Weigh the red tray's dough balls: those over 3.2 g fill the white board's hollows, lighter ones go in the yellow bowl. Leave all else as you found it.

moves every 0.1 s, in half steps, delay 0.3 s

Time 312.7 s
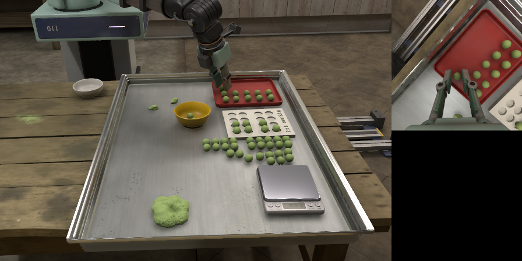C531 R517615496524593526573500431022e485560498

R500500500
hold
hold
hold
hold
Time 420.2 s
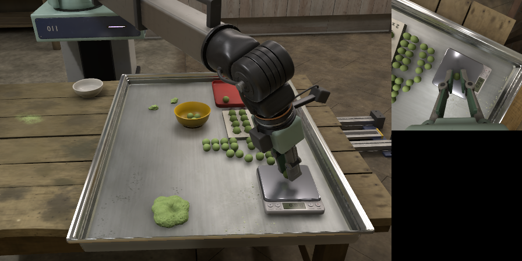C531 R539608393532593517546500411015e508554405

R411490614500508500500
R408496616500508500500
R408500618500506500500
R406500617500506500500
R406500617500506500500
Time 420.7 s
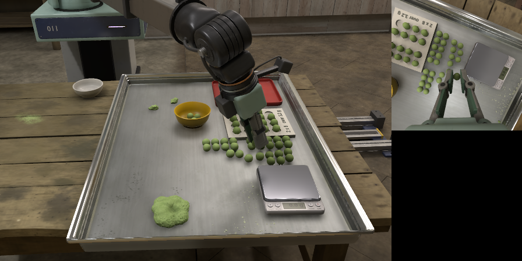C531 R523603413533593515541500409015e492550426

R408500618502508500500
R408502616502508500500
R411502614502508500500
R419506601500508500500
R432508587500508502500
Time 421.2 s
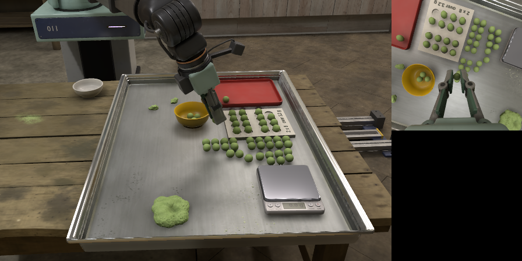C531 R507603435534593513537499407015e477550446

R450514564500508502500
R466516543
R482514521500504500500
R492508509
hold
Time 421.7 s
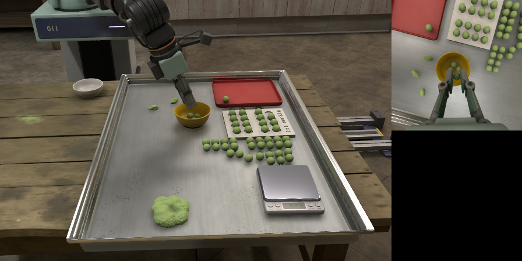C531 R492605454534593511531499405015e460551469

hold
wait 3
R500512500502500500500
R500524500
R500534500
R500534500
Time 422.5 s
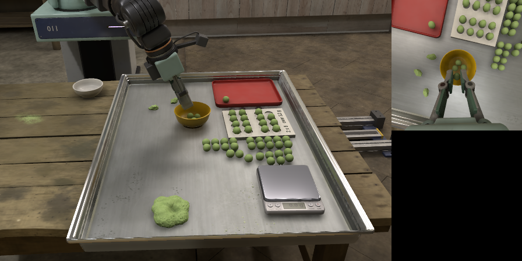C531 R491606455534593510531499405015e459552471

R500528500
R500520500
hold
R500506500500500500507
hold
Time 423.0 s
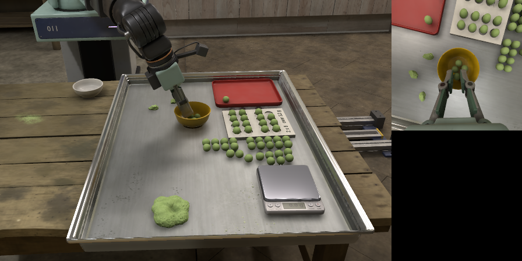C531 R491612455534593511531500405015e460557470

hold
hold
hold
hold
hold
hold
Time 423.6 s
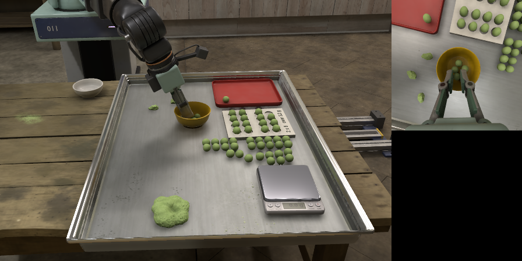C531 R491613455534593511531500405015e460558470

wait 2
R500484500
R502468502500498500500
R517454517500486502500
R538450537500472500500
R566462562500462500500
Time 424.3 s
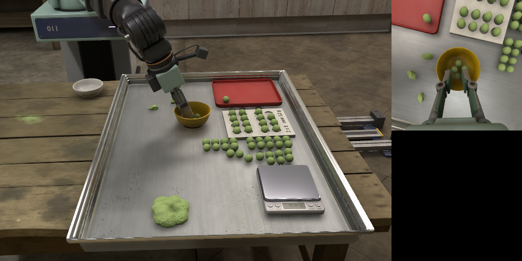C531 R491612455534593511531500405022e460556470

R587476580500456500500
R599492593500454500500
R601504595500454500500
R589516585500454500500
R573528570500454498500
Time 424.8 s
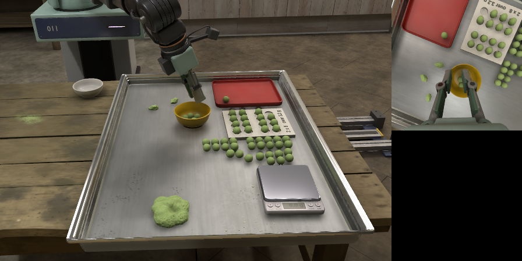C531 R502604465531594518550500413022e472551476

R549532545500456498500
R528532527502458498500
R512522512502470500500
R503512505502482500500
hold
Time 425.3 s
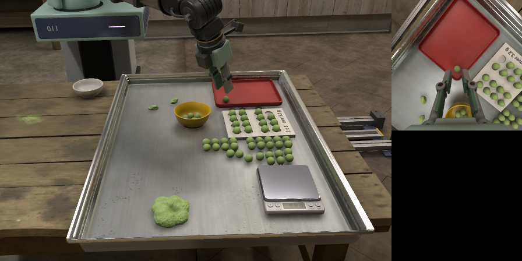C531 R516608479524594525572500431022e486554483

hold
R500500500
hold
hold
R500508500
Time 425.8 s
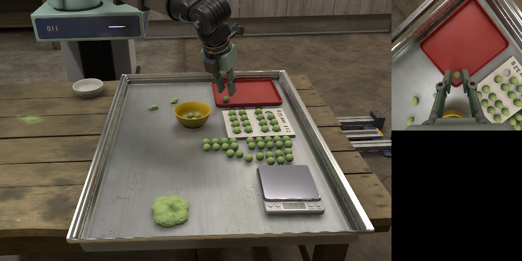C531 R518611480521593529581500442022e489556482

R500518500
R500524500498500500500
R500524500
R500518498
R500514500
hold
R500504500
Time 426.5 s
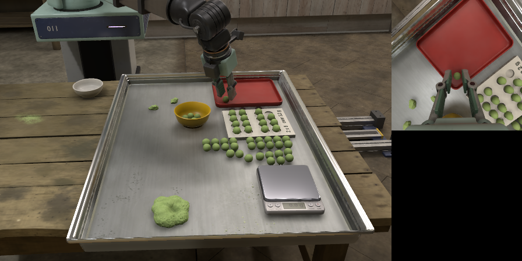C531 R518614480521593529581500442022e489559482

hold
R500502500500500500493
hold
R500500500
hold
hold
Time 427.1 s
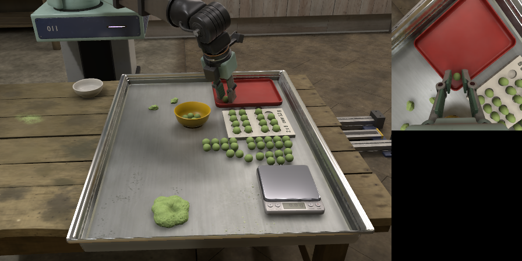C531 R518616480521594529581500442019e489560482

hold
R500486500
R501470496
R507454473502506500500
R514446446502512500500
R524454411500516500500
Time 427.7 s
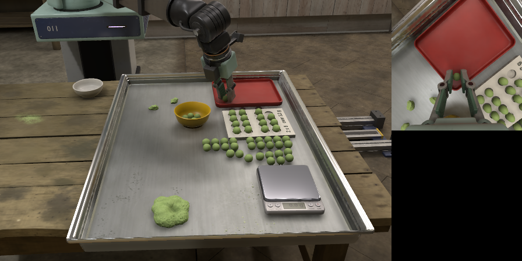C531 R518614480521594529581500442017e489559482

R530470389500518500500
R534486374500518500500
R534496366500518500500
R534500364500518500500
R534500364500518500500
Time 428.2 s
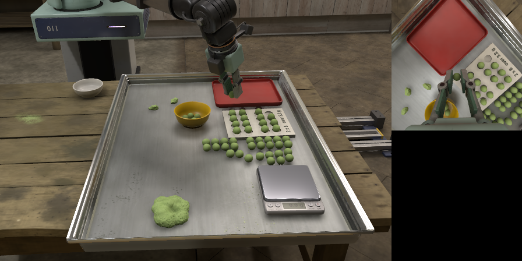C531 R522606463523593527575500434017e493552467

R534500366500518500500
R536500366498518500500
R534500366498518500500
R534500366498520500500
R534500364500520500500
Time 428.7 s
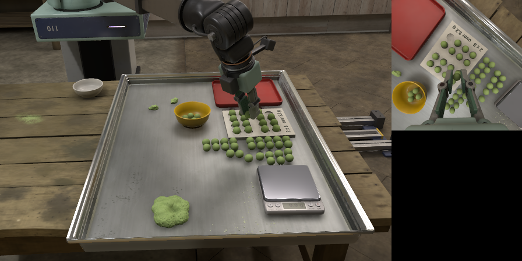C531 R529606439526593525567501426017e498552447

R534500364500520500500
R536502368500518500500
R532506374500518500500
R528514389498518500500
R522522408498518500500
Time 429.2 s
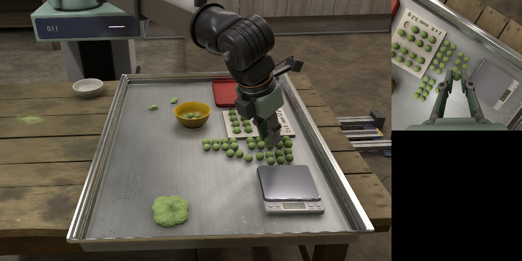C531 R536606409529593520556501417017e506552418

R516526442
R508528467
R502522486
R501514496500502500505
hold
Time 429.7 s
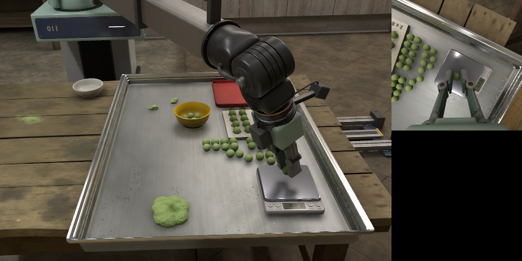C531 R540609392531593517547500412017e509555404

R500502500
R500502500
hold
hold
hold
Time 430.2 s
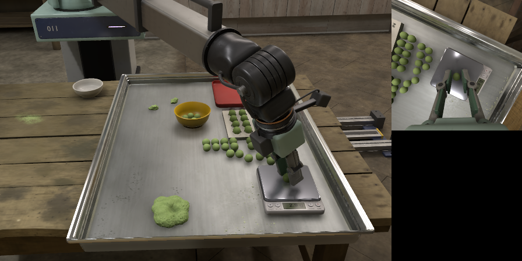C531 R540612391531593517546500411022e509557403

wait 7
R500500500500500498493
hold
hold
hold
hold
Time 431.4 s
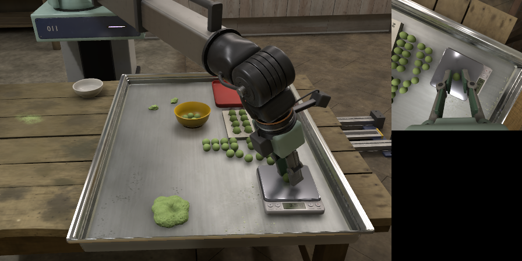C531 R540612391532593517546500411022e509558403

hold
hold
R502488502
R500476510498498502500
R501466539498494502500
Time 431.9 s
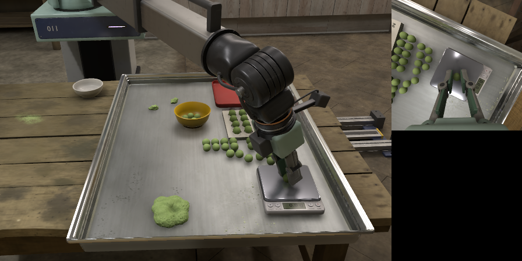C531 R540612391532593517546500411017e509558403

R504468570500490502500
R504476602500486500500
R507486621500484500500
R505494631500484500500
R505498633500484500500
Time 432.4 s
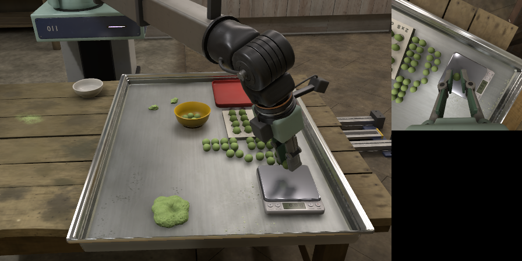C531 R541606400531593518550500414017e510553411

R505500635500484500500
R505500635500484500500
R507500635502484500500
R505500635502486500500
R505502631502486500500
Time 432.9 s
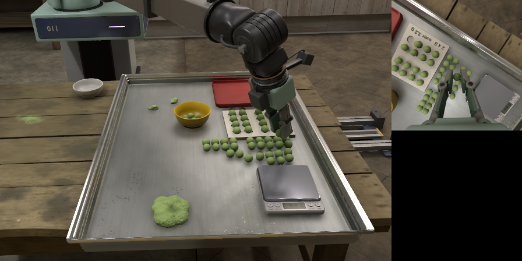C531 R542606424529594520559499419017e511552430

R504504627500484500500
R505510611500484500500
R504514592500484500500
R503516563502484500500
R503518541502486500500
